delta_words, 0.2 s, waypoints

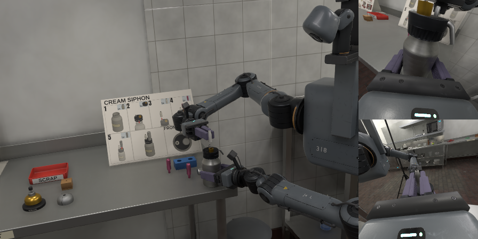R 72 468 1238, 47 0 -88, -88 0 -47, 14. L 72 605 1215, -67 14 73, 73 0 68, 70. Base. Camera 1504, -2 31 95, 100 8 0

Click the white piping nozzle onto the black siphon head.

R left 1 tipaway 0 close 14 L left 1 away 1 tipaway 0 close 10 B500500500
